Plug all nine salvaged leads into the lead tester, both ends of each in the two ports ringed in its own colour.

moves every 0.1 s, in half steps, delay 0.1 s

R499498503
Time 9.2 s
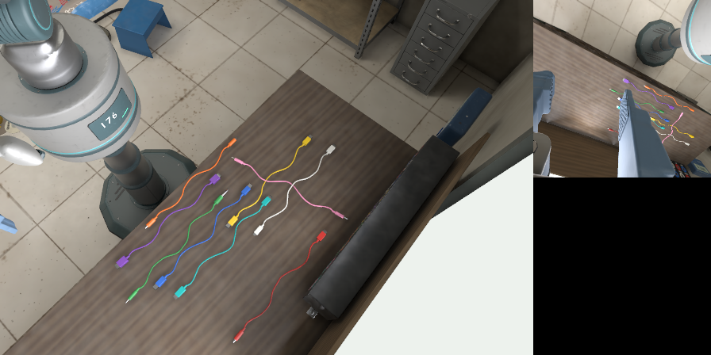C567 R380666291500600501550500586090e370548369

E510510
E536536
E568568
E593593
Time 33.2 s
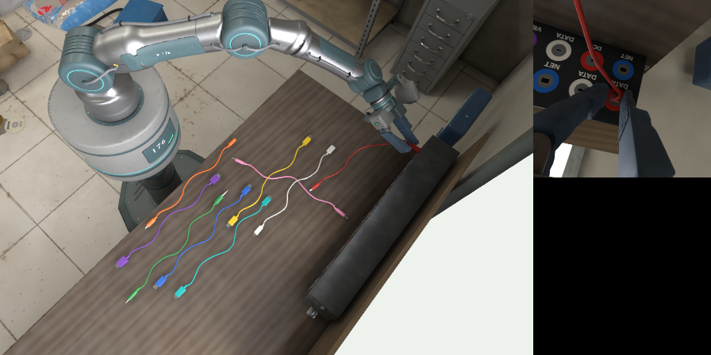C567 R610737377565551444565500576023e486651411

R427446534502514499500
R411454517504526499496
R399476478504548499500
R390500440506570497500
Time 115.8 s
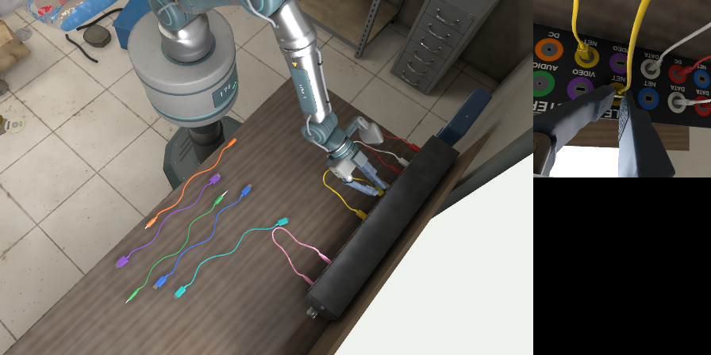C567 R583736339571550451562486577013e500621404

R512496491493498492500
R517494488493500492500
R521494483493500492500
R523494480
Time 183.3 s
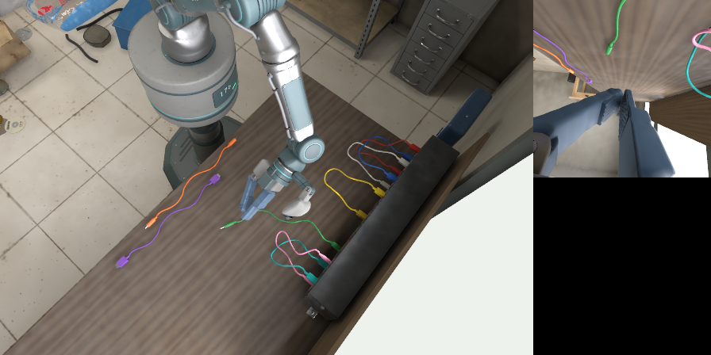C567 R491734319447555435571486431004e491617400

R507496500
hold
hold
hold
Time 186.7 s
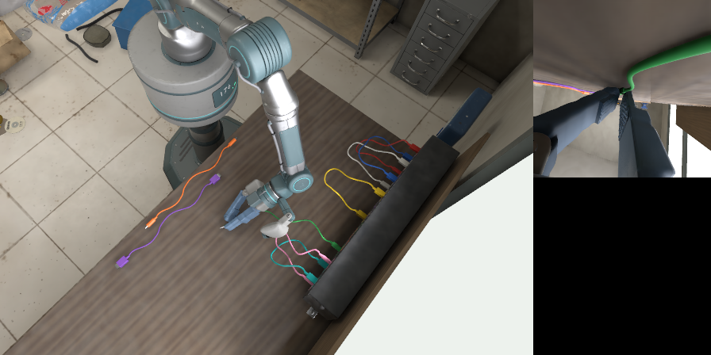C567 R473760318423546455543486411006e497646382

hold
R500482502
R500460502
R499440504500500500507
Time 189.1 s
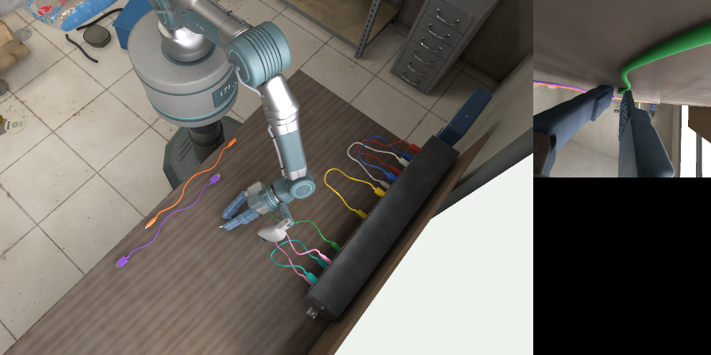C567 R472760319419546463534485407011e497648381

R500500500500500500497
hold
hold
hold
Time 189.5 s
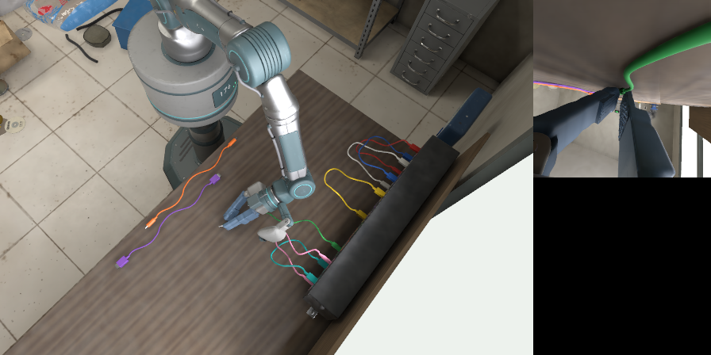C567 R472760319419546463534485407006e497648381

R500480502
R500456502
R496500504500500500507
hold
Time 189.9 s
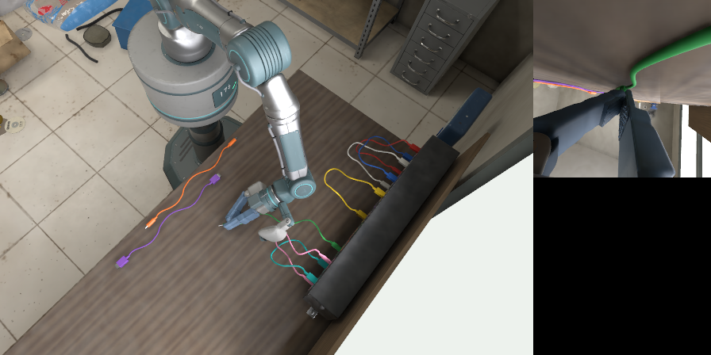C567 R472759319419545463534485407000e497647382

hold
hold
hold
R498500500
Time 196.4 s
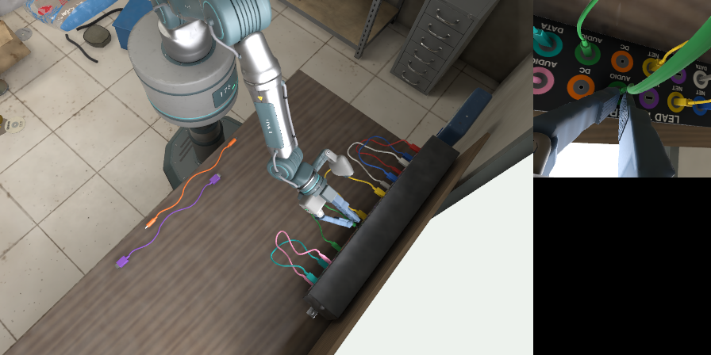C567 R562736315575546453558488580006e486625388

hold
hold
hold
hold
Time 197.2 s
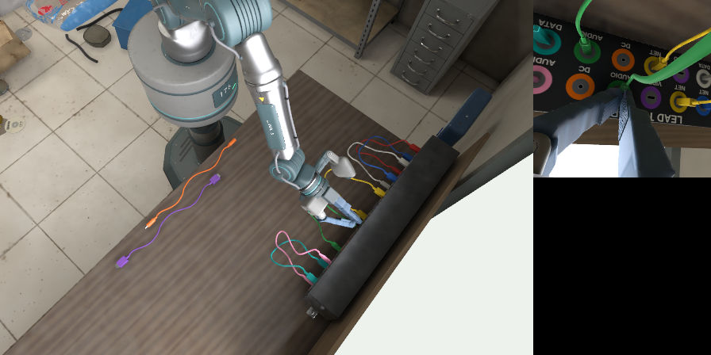C567 R563735314575546453558488580002e486625388

hold
R500496503500500500514
hold
hold
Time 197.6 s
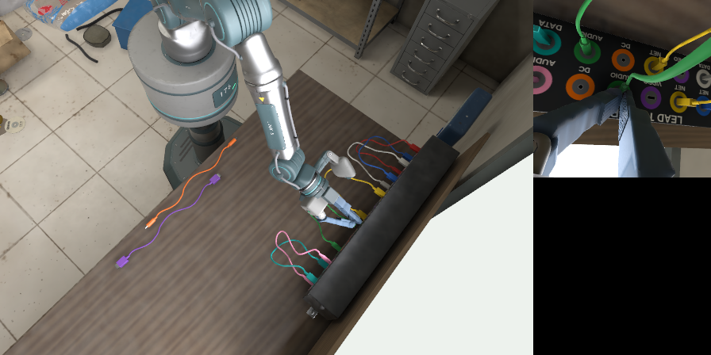C567 R563735314575546453558488580009e486625388

hold
R496500505496504505500
R490510515488512514500
R486516522485516519500
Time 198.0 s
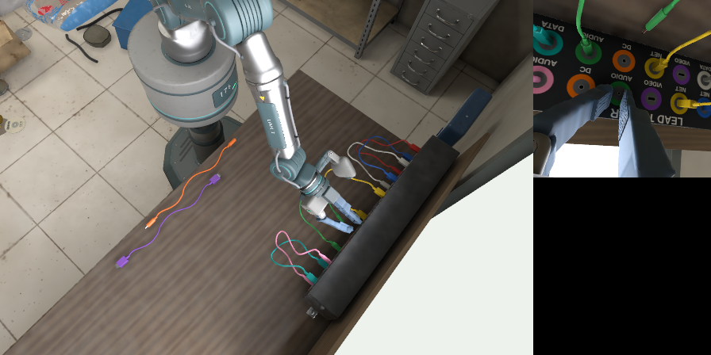C567 R562737315571548448562493578017e488624390

R490516516
R494512503498504504500
R496508495
R499500498500500500483
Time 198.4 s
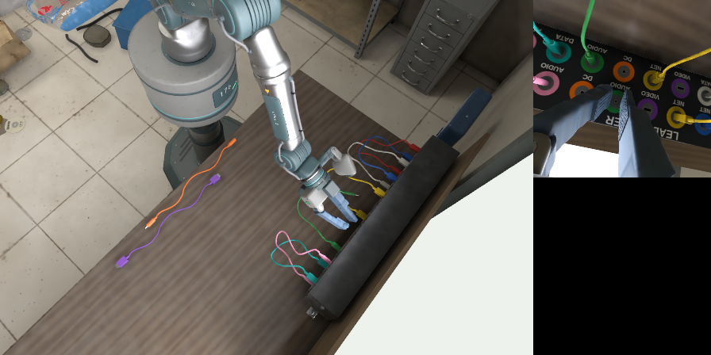C567 R561740316566550443566499575017e490625391

hold
hold
hold
R501496502503500503500
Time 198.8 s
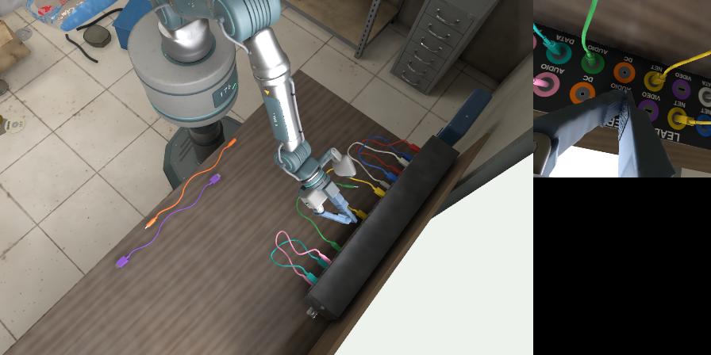C567 R561740316566550443566499576000e490625391

R509496495508500509500
R515494490511500512500
R515494490506500510500
R513496491
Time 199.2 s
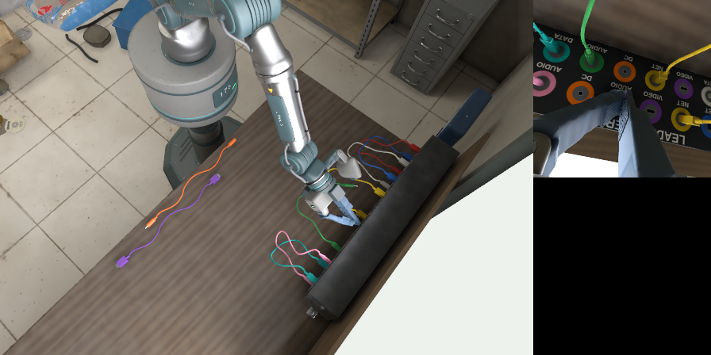C567 R563739314562557446566500575000e490624392

R513498491
R519498486499500498500
R521498484497500497500
R522498483496500495500
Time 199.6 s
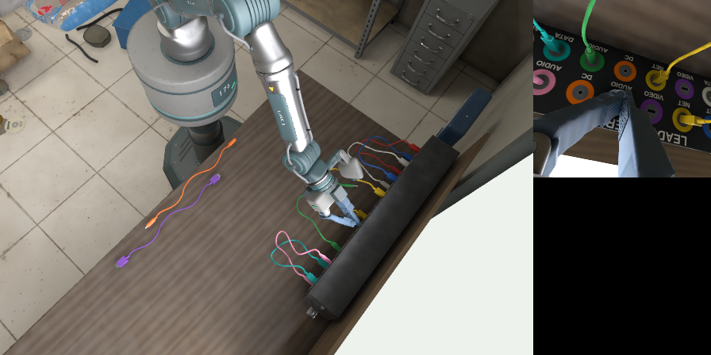C567 R563739314562558446566500575000e491625392

R521498482495500494500
R519498486
R510498494
R501498502
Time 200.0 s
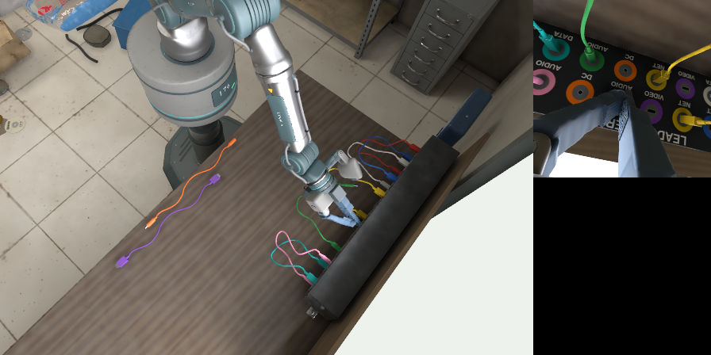C567 R563739314563555445566500575000e491625391

R495498507
R492498509
hold
hold
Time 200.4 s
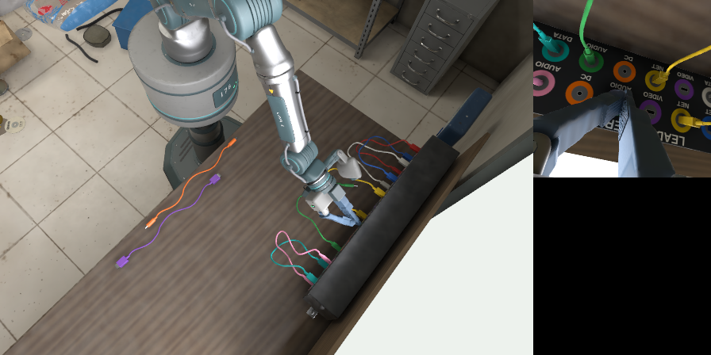C567 R563740315563555445566500576000e491624392

hold
hold
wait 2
R498496504
hold
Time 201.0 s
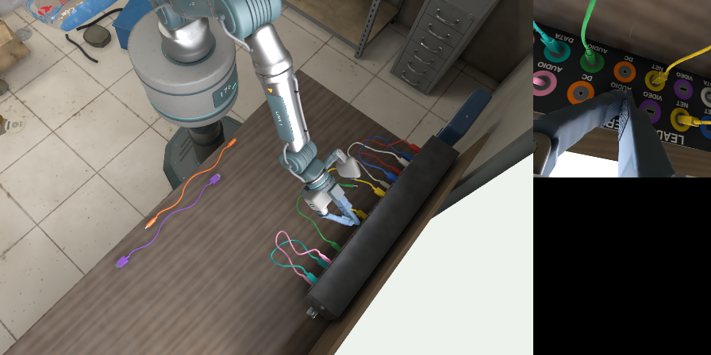C567 R563740315563555445566500575000e490624392

hold
hold
R492478509500498500500
R481458521503492500500
R458450547505482503500
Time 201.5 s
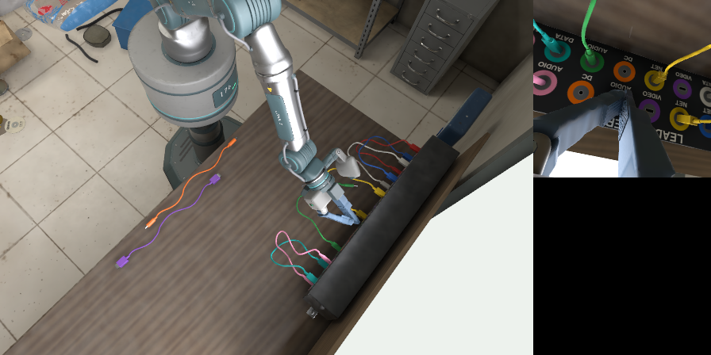C567 R562738315563555446565500576000e489623392

R436458570511472507500
R421472584515466509500
R419488585517464513500
R429512577517466515500
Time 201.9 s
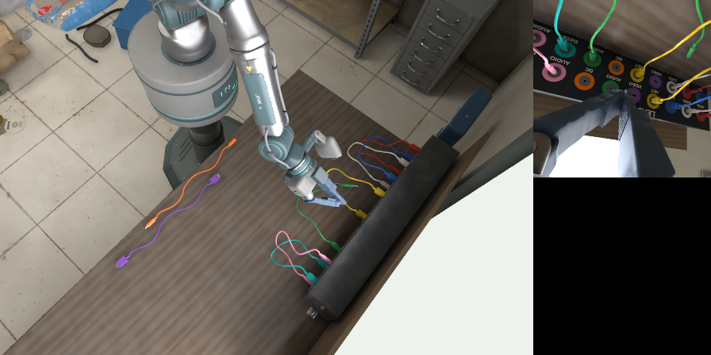C567 R548730330570562465548496588000e475608398

R442530564516472516500
R460534545514480513500
R476528529509488509500
R488516517504494505500
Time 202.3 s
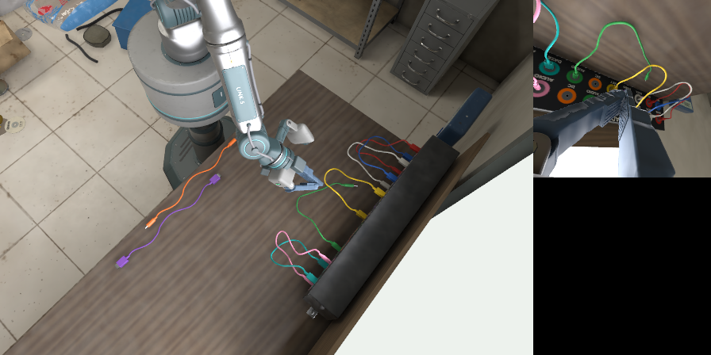C567 R537735342568571484533490594000e471607396

hold
hold
hold
hold
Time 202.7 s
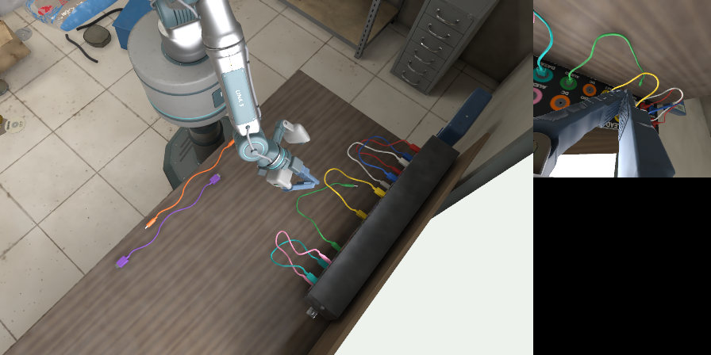C567 R536736343568572486531490594000e471608396

hold
R502520495497510503500
R503544486493522505500
R504564480491532509500
R503572479489536510500
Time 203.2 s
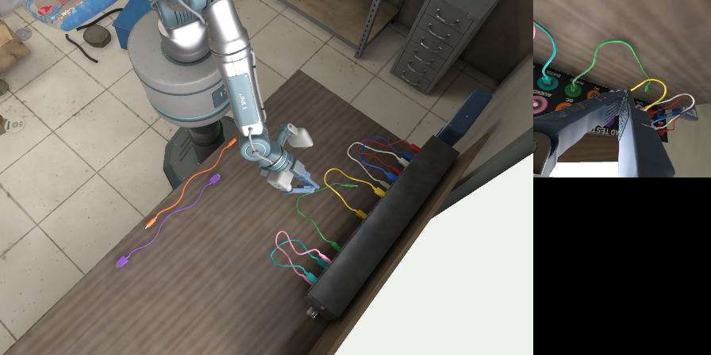C567 R537745340562574474544494590000e476612394

R499568487493530508500
R498558492496520505500
R496546498497510502500
R492536506
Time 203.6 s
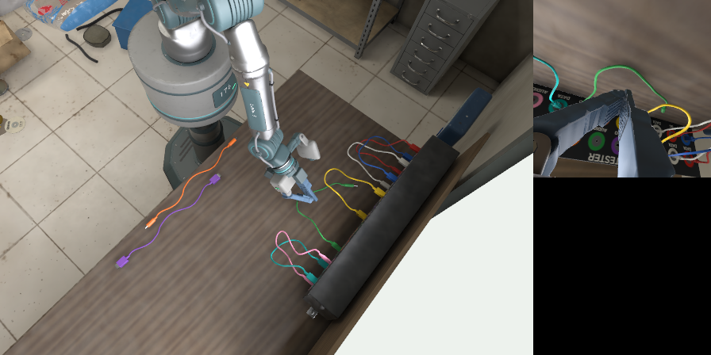C567 R537758337554575462558499582000e483620390

R473520521
R455506537
R443500548
R440502550
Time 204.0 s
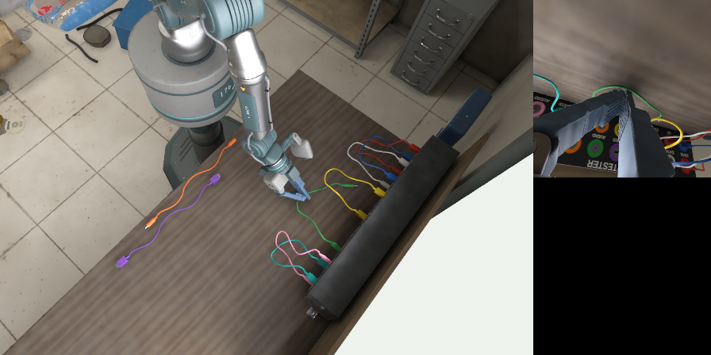C567 R529761343555574461558500581000e481621389

R441502549
R441502549
R439502553
R442496550
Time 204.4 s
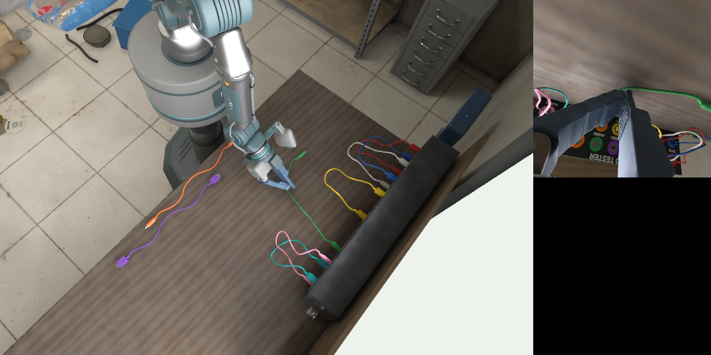C567 R518761352555574461558500581000e476619388

R458472537
R482442520501494502500
R512434516499474496500
R532442519499456488500
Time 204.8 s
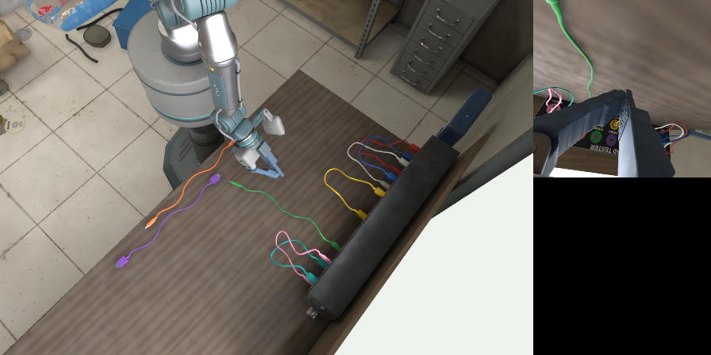C567 R513752358558574466551500586000e470610393

R542456519500444484500
R545466523502436481500
R543472524504434481500
R540474527506436482500
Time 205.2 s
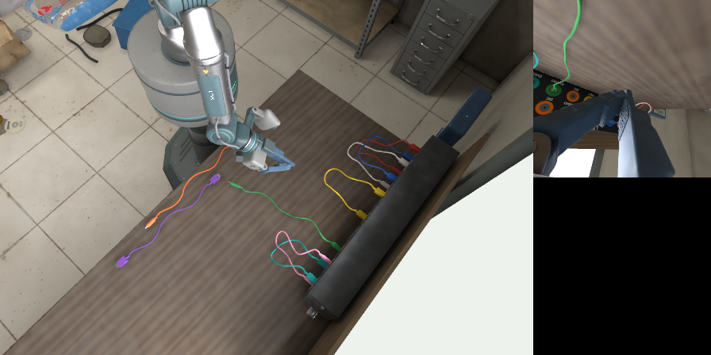C567 R523744361576565496510495599000e464611390

R537474529508438483500
R533476526509444484500
R523480519509456488500
R514486514505470493500
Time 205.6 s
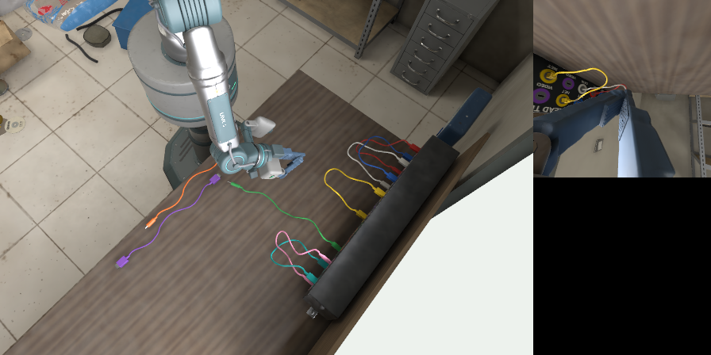C567 R530740366577556531469490595000e466617385

R506492509503484496500
hold
hold
hold
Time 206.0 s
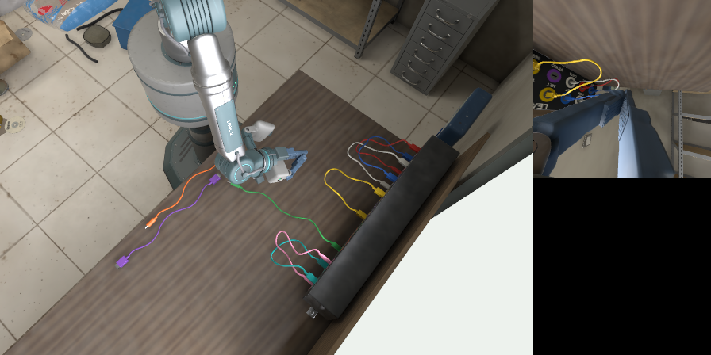C567 R531739367575555537462489592000e467618384

hold
hold
R501498502
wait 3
R482494488498482501516
R463490473497462505500
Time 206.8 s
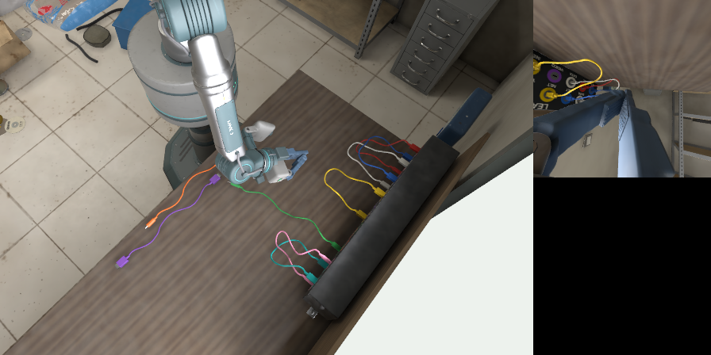C567 R530739366573555540458490590000e467619383

R441486453495440511500
R424486443490426513500
R421486440488426514500
R429488448489434511500
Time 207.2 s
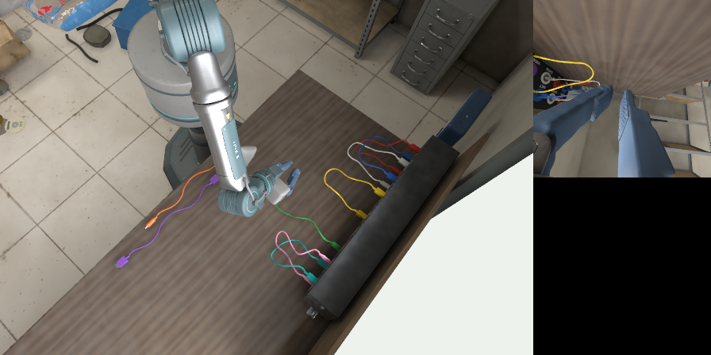C567 R515736354542563565422489561016e467628376

R448488462491450508500
R465492474494466505500
R481494489497480502500
hold
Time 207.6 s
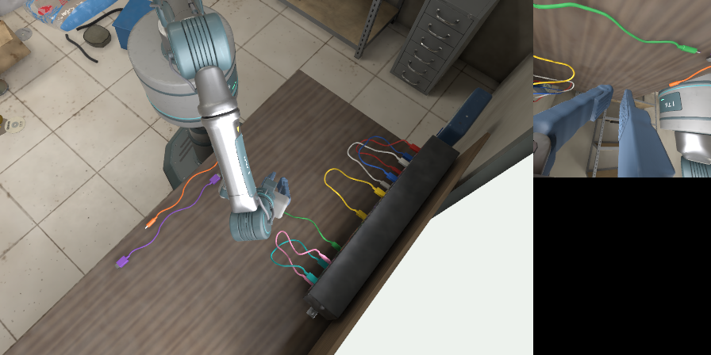C567 R507735347521568571408488538016e469634374

hold
hold
hold
R494504501497518499484
R488510500496538497500
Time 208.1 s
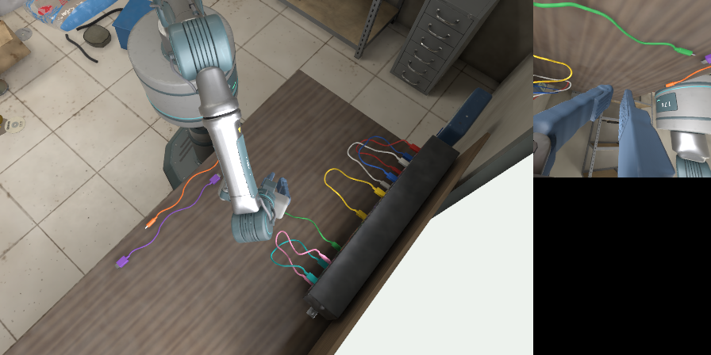C567 R507735347521568570408488538016e468633374

R480514494493558497500
R476518490492572499500
R471520489492582500500
R472522487492586501500
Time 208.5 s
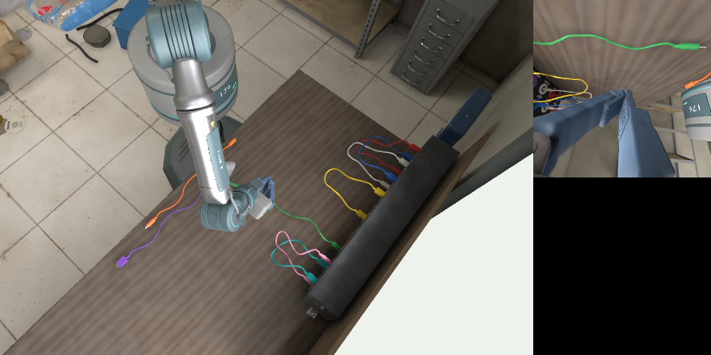C567 R503739345550570551435492576000e455623377

R469524485492586502500
R468524484492586503500
R465524485492584506500
R463526486493580507500
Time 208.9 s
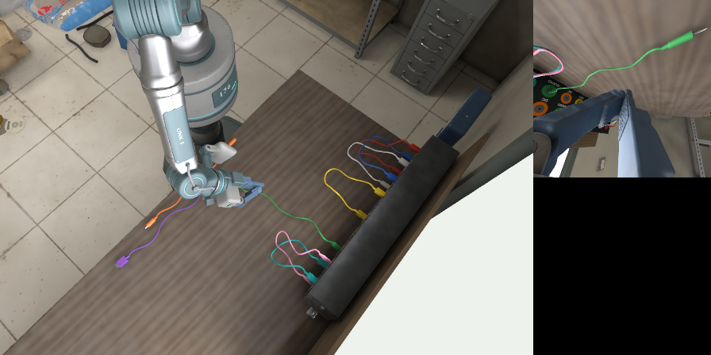C567 R496745342568573507494496600000e447613384

R470538489494564506500
R478552492497544505500
R488556495499522502500
R499548503
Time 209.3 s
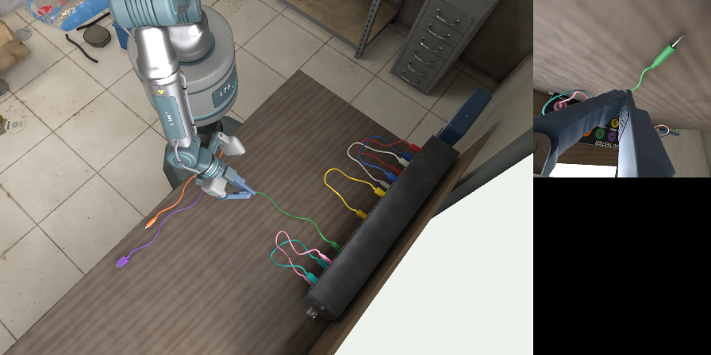C567 R490755339562575477535500594000e448616381

R515530518500506500500
R534516534499510498500
R548504550497512499500
R558502555500512500500
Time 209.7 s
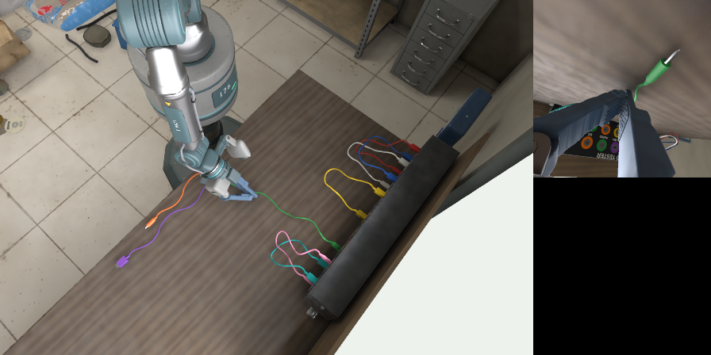C567 R494761344560575473541500591000e454618380

R567502556502514499500
R497500497500502500510
R496498500500502500505
hold
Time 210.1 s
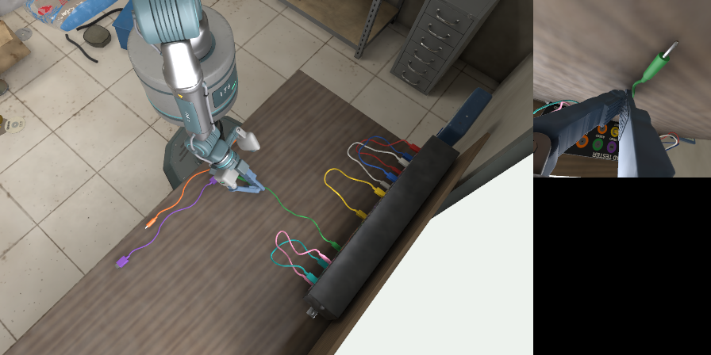C567 R498761347559575471543501590009e456618381

hold
hold
R511498515500502500500
R526498528500504500500
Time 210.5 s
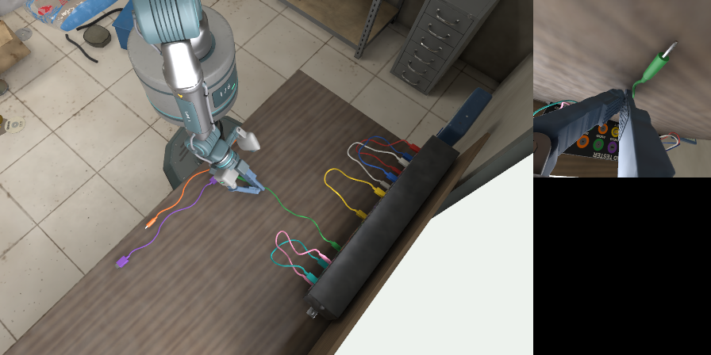C567 R498761347559575471544501590000e457618381

R539496539500506500500
R544496541500508500500
R546498537499508498500
R545498535499508498500
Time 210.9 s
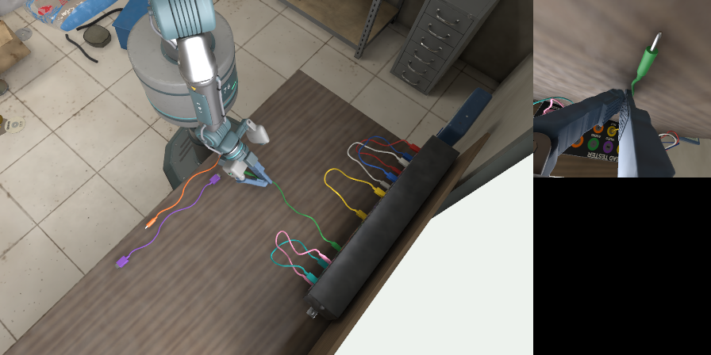C567 R506761355557575468548501588000e467617385

R546496534500508500500
R550498532502508499500
R549498529502508499500
R550498528499508498500
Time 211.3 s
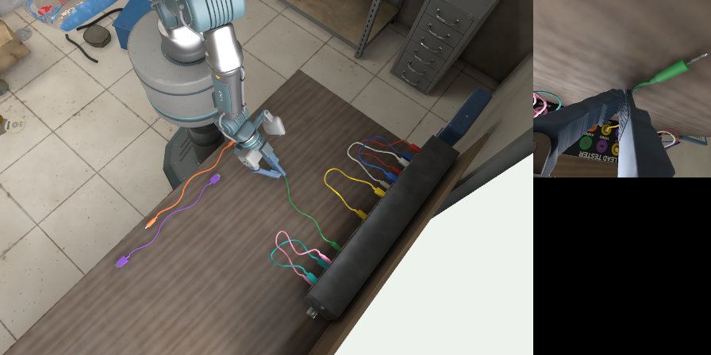C567 R516761361555576465554500584000e479617391

R551496524499506498500
R549498520500504500500
R549498515
R548498513
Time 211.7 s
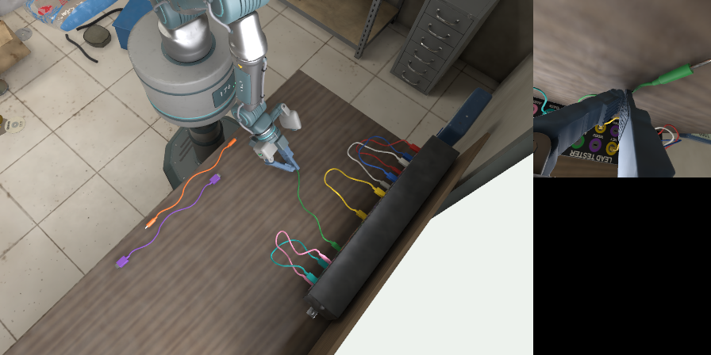C567 R526761365554575462557500582000e487617396

R548496510499500498500
R546494510
R533478509
R521458505500498500500
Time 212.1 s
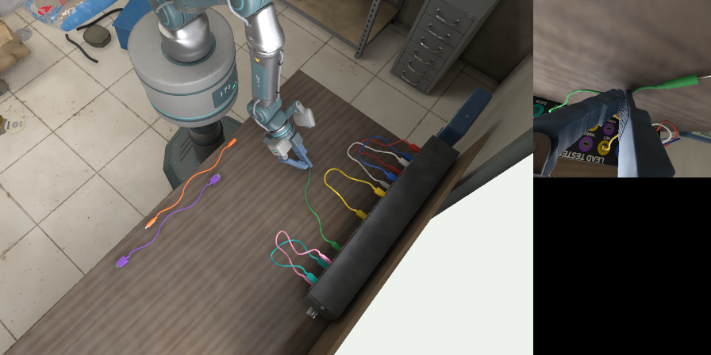C567 R537760367554575462557501582000e494616402

R507448507501484497500
R500448507499468496500
R495460510500450493500
R494476514501438490500
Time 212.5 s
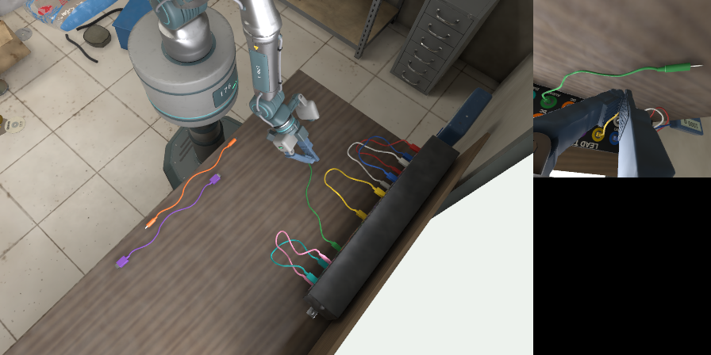C567 R539750369561574471544500590000e484609403

R492484516502432488500
R491486519503430489500
R489484522505428491516
R485484523506422492500
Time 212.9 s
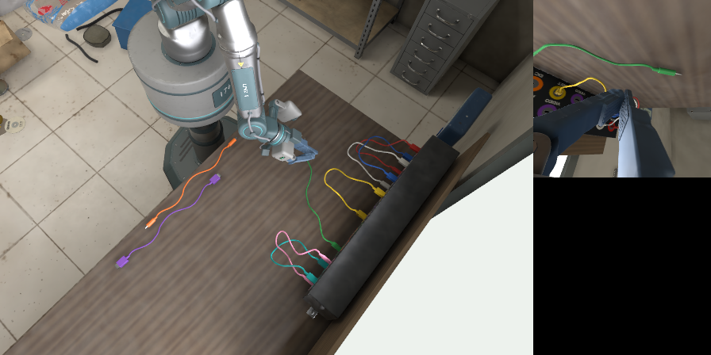C567 R538746372572569506495497600000e475612393

R482482525509418491500
R480482524510416492500
R478482524511416494500
R476482523512418495500
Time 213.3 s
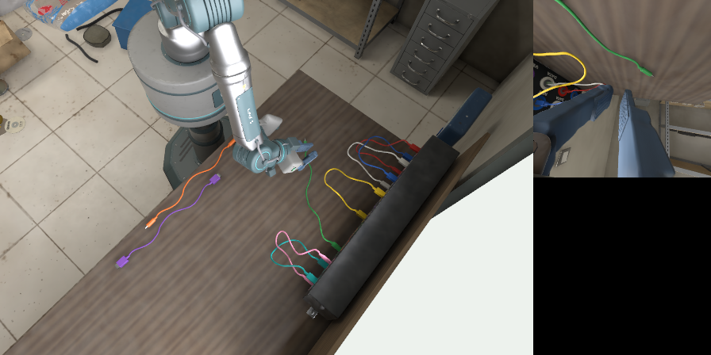C567 R534743376559563550439494579016e476621385

R477484520511422499500
R480484517511430500500
R484486515510442500500
R486490511507458500500
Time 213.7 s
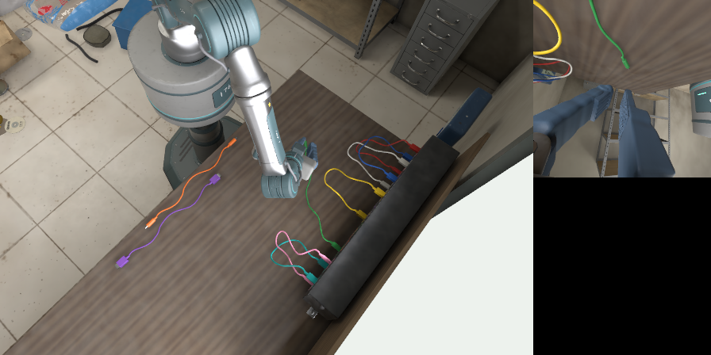C567 R530740379523557579407490535016e485632382

R491492509504472500500
R496494506502486499500
hold
hold
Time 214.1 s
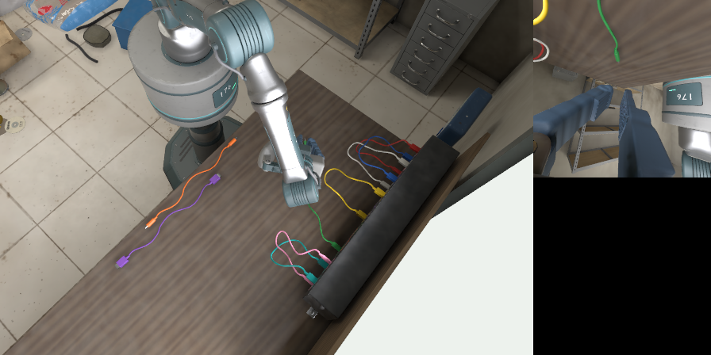C567 R528739380509555583402489518016e487634382

R505518515504492499500
R512538530506484500500
R519552540508478499500
R518554541510476499500
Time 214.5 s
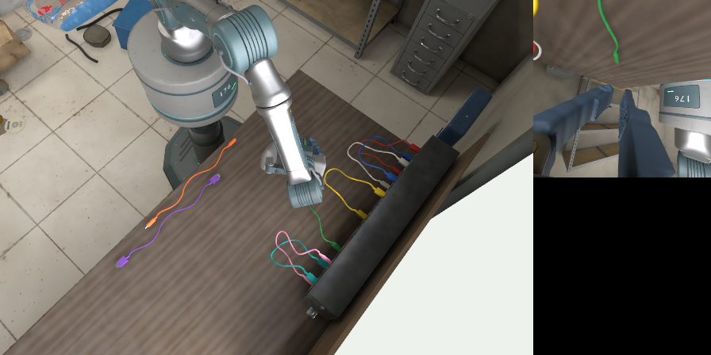C567 R530744384502552585401489510016e494642382

R513546534508480500500
R509532525506486499500
R503514514
R499502508500498500500
